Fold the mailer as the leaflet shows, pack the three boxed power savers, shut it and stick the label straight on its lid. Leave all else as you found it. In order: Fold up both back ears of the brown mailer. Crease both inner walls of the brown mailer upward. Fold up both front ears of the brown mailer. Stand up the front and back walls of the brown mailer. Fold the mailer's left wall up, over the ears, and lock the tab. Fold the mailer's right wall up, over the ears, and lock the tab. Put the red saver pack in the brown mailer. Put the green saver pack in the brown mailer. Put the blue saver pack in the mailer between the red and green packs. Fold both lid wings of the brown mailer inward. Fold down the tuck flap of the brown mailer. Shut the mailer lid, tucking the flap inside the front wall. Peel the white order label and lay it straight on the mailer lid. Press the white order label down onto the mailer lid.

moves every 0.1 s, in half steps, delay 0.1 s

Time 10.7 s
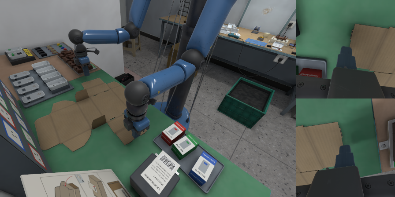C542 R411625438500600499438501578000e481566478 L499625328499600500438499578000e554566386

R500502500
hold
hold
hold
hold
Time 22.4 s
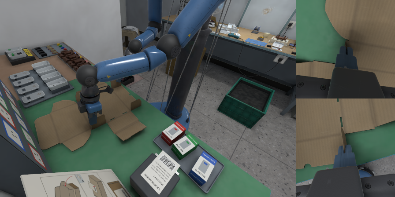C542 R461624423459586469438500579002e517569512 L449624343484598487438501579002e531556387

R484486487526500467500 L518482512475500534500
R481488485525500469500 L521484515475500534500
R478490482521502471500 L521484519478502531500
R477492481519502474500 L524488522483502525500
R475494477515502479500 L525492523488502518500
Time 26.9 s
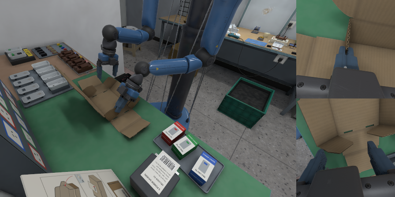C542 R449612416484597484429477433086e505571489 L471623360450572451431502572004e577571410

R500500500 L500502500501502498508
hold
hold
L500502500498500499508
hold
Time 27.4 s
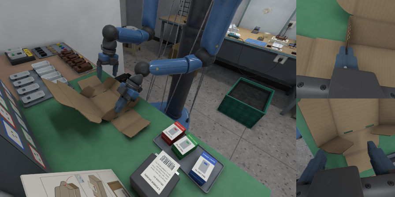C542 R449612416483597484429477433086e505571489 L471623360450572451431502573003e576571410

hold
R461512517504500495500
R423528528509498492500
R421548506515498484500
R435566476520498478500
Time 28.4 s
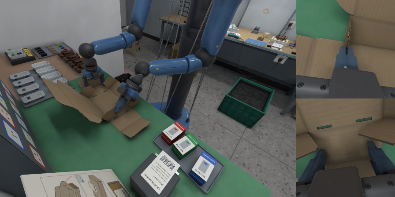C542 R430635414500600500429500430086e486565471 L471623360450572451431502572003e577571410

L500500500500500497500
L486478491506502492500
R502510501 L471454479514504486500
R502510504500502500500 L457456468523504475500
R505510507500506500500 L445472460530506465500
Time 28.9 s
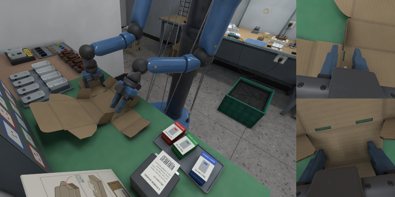C542 R430635414500600500429500430086e485565470 L468618358454576455432502573032e572571408

R507510508500510500500 L439480458537508461500
R510510510500510500500 L442480461537508461500
R513510513500510500500 L463482473526504475500
R514510514500508500500 L488490490
R516510513500506500500 L502498501501500498500
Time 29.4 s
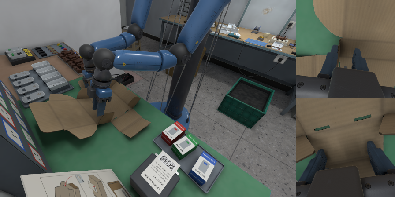C542 R430635415500600500424500435085e486566471 L454612348479596483437500578032e539562392

hold
hold
L500500500
hold
hold
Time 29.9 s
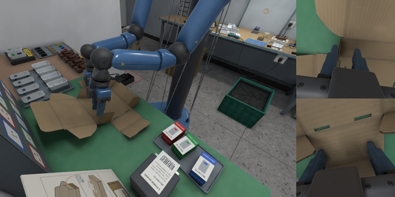C542 R431635416500600500423500437085e487566472 L454612348480597484437500578032e538561392

L517504501508492491500
L533510501514486483500
L526520500517488483500
L510530500514496486500
L500526500
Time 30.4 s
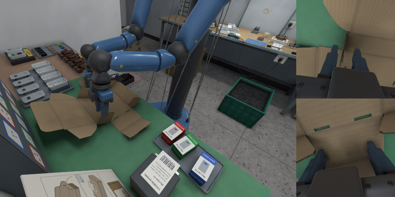C542 R431635416500600500423500437085e487566472 L459615348491599492431500573032e535559388

L499520502
hold
hold
L500500500500500500468
hold
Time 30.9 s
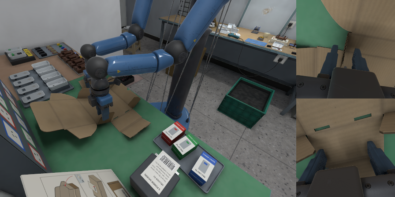C542 R431635416500600500423500437085e487566472 L459619348493600494432500573032e534558388

hold
hold
hold
hold
hold
hold
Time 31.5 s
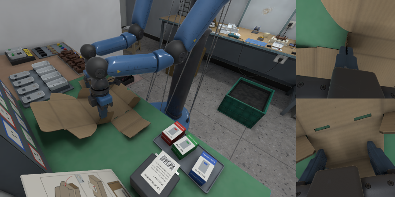C542 R431635416500600500423500437085e487566472 L459619348493600494432500573002e534558388

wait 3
R505504504 L501500498500498500508
R503500503 L498500499498500499500
R502498501 L490500497498504499500
L480498496500506500500
L476500498500508500500
R500502500 L476500498500510500500
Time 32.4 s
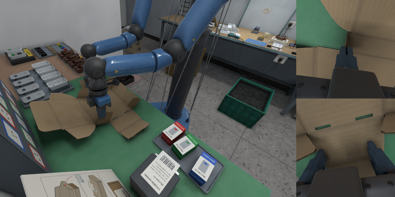C542 R431634416500600500422500437086e487566472 L457619348494600494434500575002e532557387

R500506500 L487498500496506505500
R500510500 L499498504491502511500
L509498508488500518500
R502512501 L514496511484500523500
L519500515479500526500
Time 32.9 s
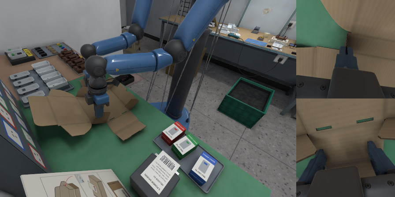C542 R431635416500600500422500437086e487566472 L455618349483598486437500578002e539562392

L522502520476500530500
L524506522477500528500
L526510521480500525500
L526516521484502520500
L527520524487502516500
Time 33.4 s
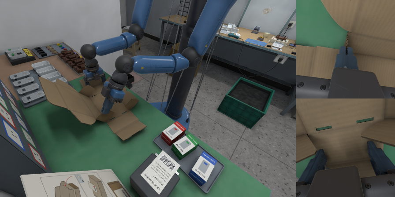C542 R431635416500600500423500437086e487566472 L460617353458584466436500577002e559569403

L527526524491500511500
L527528524494502508508
L524530522497502503500
L517528517501502498500
L511526512
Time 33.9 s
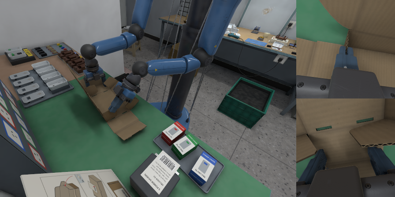C542 R431635416500600500423500436086e487566472 L467620358446571455437500577003e574571409

hold
hold
hold
R504474501 L500514503504500495490
R511438506497502503500
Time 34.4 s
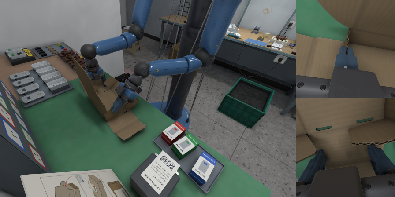C542 R431634416500600500423500437086e487566472 L468621359446571456437500578003e575571409

R525424517490500512500
R544430528486500517500
R556438530484500520500
R560446521485500519500
R559468491488500511500
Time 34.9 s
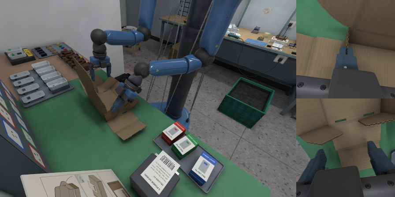C542 R440617421488599491423485437086e500570485 L468621359446571456437499577002e575571409

R552492465
R528516469499500502500
R505530484
R487516487501500498500
R475494483503500497492
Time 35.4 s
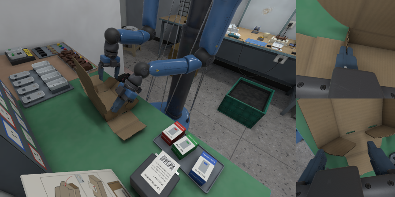C542 R450616416482597486425477439086e506571490 L468621359446572456437499577002e575571409

R472486477505500494500
R474492479506498492500
R474498479506498492500
R472504480508500491500
R474510479508500491500
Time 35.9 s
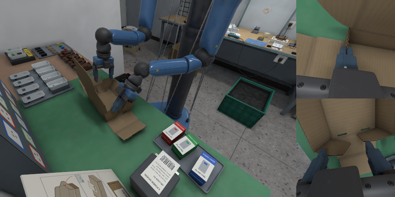C542 R443615411489599491424486437078e496569478 L468621359446572456437499577002e575571409

R475514480508500491500
R477518481508500491500
R480522484506500492500
R486524491505502494500
R494526498504502495476
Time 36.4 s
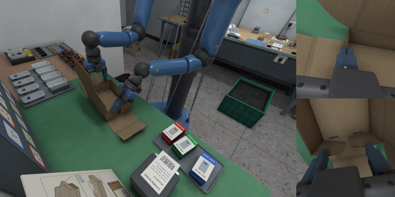C542 R438617406497600498423497436078e489566469 L468621359446571456437499577002e575571409

R503528503503500497500 L500508500
R509528508 L500506500502502494522
R509530508501500498500
hold
R516528515
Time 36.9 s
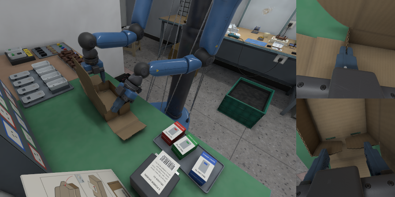C542 R436618404497600498422496437058e487565468 L467622359445571456437500578002e575571409

hold
L497500500
hold
hold
L501492498501500498476
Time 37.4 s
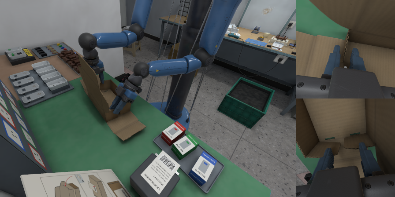C542 R436618405498600499422498437054e487565467 L468622359447573457437500578024e574571409

L507456495503500500500
L517426485507500501500
L545446464516500500500
L568482442524502499500
L573504428527502501500
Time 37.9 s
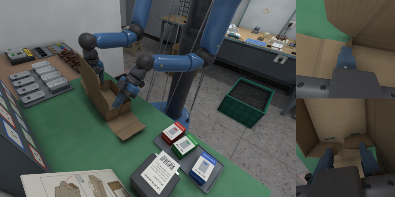C542 R436618405499600499422498437054e487565467 L473611355447576462437495578000e577571410

L569516422526502503500
L559524417524502502500
L553532419523500500500
L543544432518500499500
L533556450513500497500
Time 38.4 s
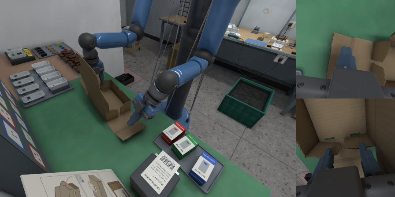C542 R436618405499600499422498437054e487565467 L492617332445582484439474575000e572571404

L517566473507500498500
L503566493
L499542502
hold
hold
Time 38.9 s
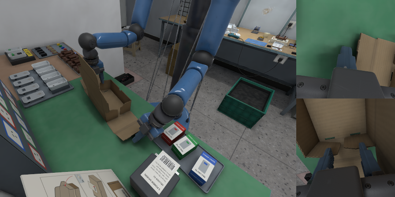C542 R436618405499600499422498437054e487565467 L496631327445583488440470574000e570571400

hold
R507526508499500502494
R502526504494500508491
R500524500491502511500
R500524500491502511500
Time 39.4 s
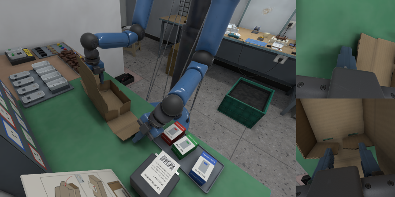C542 R436618404493600494423491437053e489566470 L496631327445583488439471574000e570571401

R502524501
hold
hold
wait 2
L487500510509502508500
L476496520517502514500
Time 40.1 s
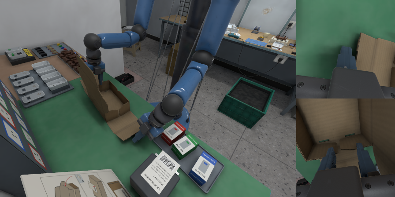C542 R435619404489599492423486438044e490567471 L496631327445583488439471574000e570571401

L476488520520502516500
L478484521522502518500
L475500528522500518500
L471516533520500516500
L472518534515500510500
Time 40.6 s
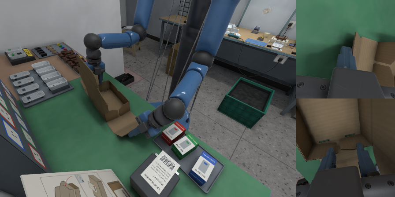C542 R435619404489599492423486438044e490567471 L490628333433574503446449567000e569570399

L472512534507502503500
L476478520498500499500
L486452514491500492510
L485442519481500485500
L480444522475500480530
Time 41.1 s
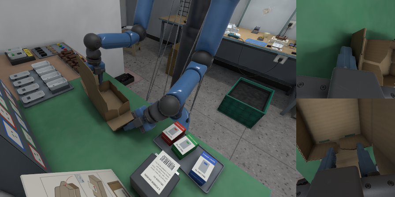C542 R435619404489599492423486438044e490567471 L484623340432574504447447566000e570571403

L475450528472500477500
L470458535469500475526
L464466541467500474500
L461472545469500475516
L460484543472500477500
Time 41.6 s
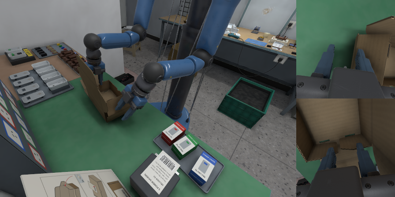C542 R435619404489599492423486438044e490567471 L477611349451585481438482577052e570571406

L463498539477500481500
L467510538486500489500
L470516535
L481522521501502498500
L491526508
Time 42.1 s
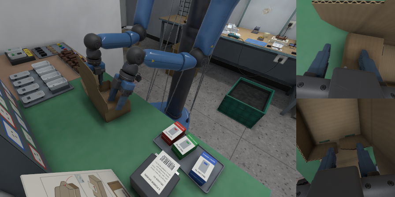C542 R435619403489599492423486438044e490567471 L469611359461586468437500578060e566571406

L490536510
L485546516
L488546511
L496544502500500500476
L502540494
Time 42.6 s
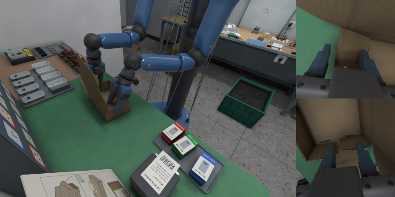C542 R435619403489599492423487438044e490567471 L467620362461586468437500578060e565570406

L507536488501500498464
L509530486
L508524486
L506522489
L502520494
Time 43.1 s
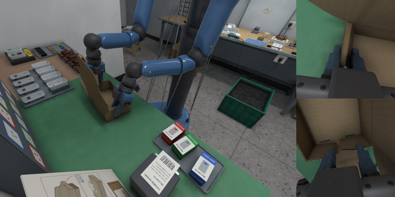C542 R435619404490599492423487438044e490567471 L468628360461587469437500578024e566571406

L500514497
L500508497500500500485
hold
hold
L498504496
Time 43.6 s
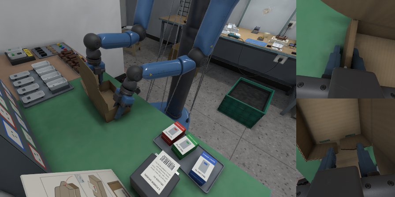C542 R435619404490599492423487438044e490567471 L469631359461587469437499578016e566571406

hold
hold
R503522505 L498510496
R503524505 L497516497
L500522497
R503526505 L501528496500500500510
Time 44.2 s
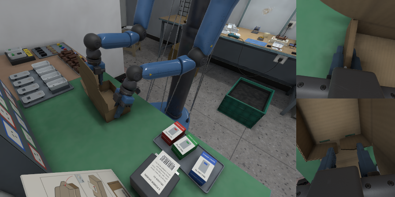C542 R435619404489599492423486438044e490567471 L469631359461587469437500578013e565570405

L501532496
L499534494
R503528505
R502528504501500498500 L501528493
L501532493497500503490
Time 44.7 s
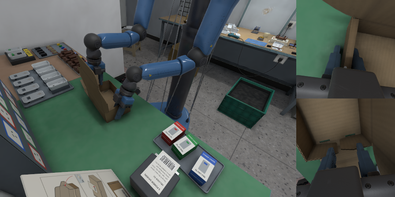C542 R435619404489599491423486438044e490567471 L469632359462587470437500578023e565570405

R502530504 L499536494
L499538494
L498542493
L502542488
R502532504 L500544490
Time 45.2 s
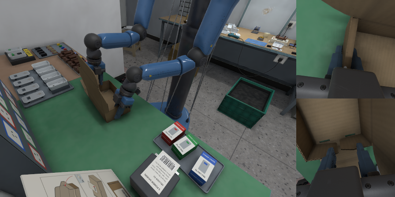C542 R435619404489599491423486438044e490566471 L469633360461588471438498578016e564570405

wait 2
L502542488494498501510
hold
L502544488
L503546487
L502548488
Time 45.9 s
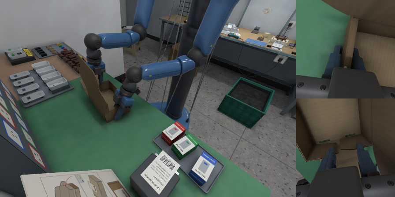C542 R435619404489599491423486438044e490566471 L469633360462588471438499578026e564570405

L502548488495498503490
hold
R503534503 L500550490
L499550489495500506500
hold
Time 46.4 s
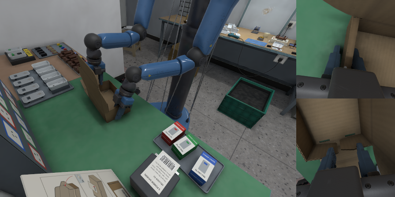C542 R435619404489599491423486438044e490566471 L469633360463588472438499578017e563570405

hold
hold
hold
R503526503 L499520489
R503522503 L496496492
R502520504 L493492492
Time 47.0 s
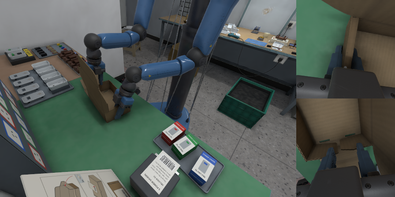C542 R435619404489599492423487438044e490567471 L469633360463589472438499578017e564570405

L493494492492500507493
hold
hold
hold
hold
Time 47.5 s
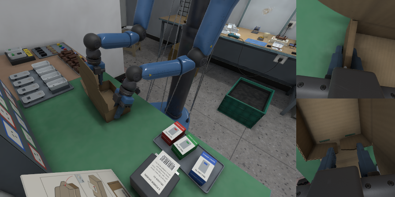C542 R435619404490599492423487438044e490567471 L469631359461587469438500578013e565571405

hold
L498502499499500502500
L498502499499500502496
L497502497499500502504
hold
L497504497
R505522504 L497510497
R505524504 L498518496
R505526504 L498526496
R505528504 L499532494
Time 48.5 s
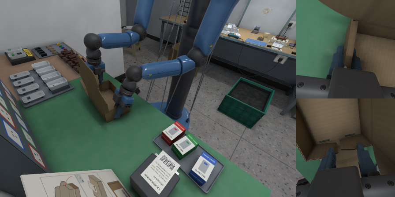C542 R435619404489599491423486438044e490567471 L469631359461587469438500578013e565570405

L499534494
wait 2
L499536494499500502508
L499538494
L499540494
L501542496499500502508
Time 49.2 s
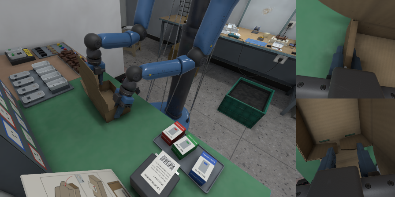C542 R435619404489599491423486438045e490567471 L469631359461587469438500578014e565570405

R503530503 L502544494
L502546494
L502548494
L502550494
R503532503
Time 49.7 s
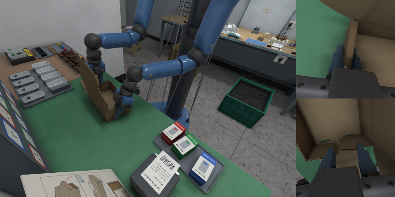C542 R435619404489599491423486438044e490566471 L469632359460586469438500578014e565570405

L502552494
hold
hold
L502552494501500498509
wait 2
L502552494498500499509
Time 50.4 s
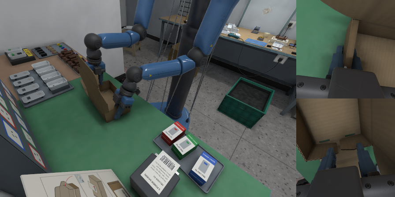C542 R435619404489599491423486438044e490566471 L469632359461587469438500578014e564570405

hold
L502550491
L502550491497500503500
L499548492
hold
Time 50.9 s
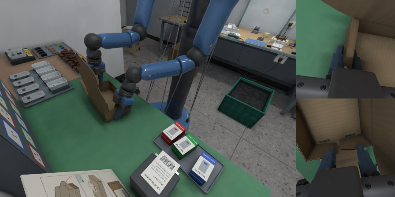C542 R435619404489599491423486438044e490566471 L469633359463588470438500578014e564570405

hold
R500492510498510496460 L499528492493500502506
R496458517493522492460 L499512492490500500500
R487458526483540489460 L498508493
R480480538476556486460
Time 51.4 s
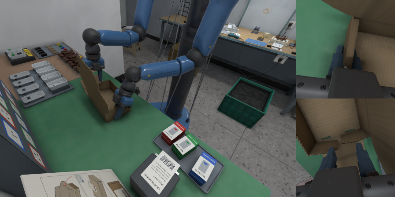C542 R434612407492599487413487453028e491568474 L469633359464588470438502578014e565571405

R476496545473564483472
R472502544473568483500
R466508542473568483500
R460512543473566483500
R453514542473566483500
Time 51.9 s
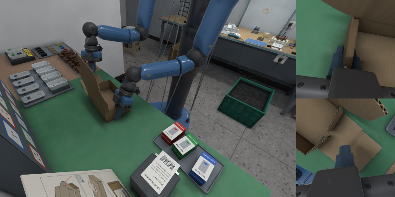C542 R427612419493594467401497510000e494570483 L469633359464588469438502578014e564570405

R448516543473566483500
R445520546475568483500
R444522544475566483500
R447536540476560486500
R458552533480548489500
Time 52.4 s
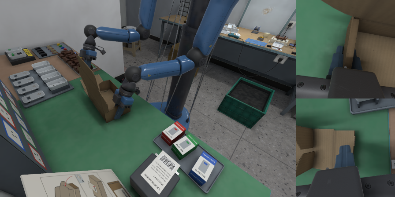C542 R411618432481585450431524568000e497570489 L469633359464588469438502578014e564570405

R476566520489528494500
R492570507
R498546499
R500516497
R500502497500500500500
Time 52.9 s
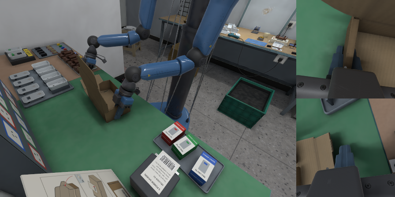C542 R408631435477583449440529575000e497570490 L469633359464588469438502578014e564570405

hold
R501502498498500499500
R509500486492500494500
R516496474483500486500
R516488474480500484500
R516486477478500482500
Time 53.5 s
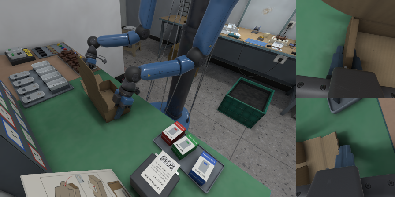C542 R411629431483578440443542571000e496570490 L469633359464588469438502578014e564570405

R521500471479500481500
R526516465480500484500
R526518465486500489500
R525510466
R514474476503500503500
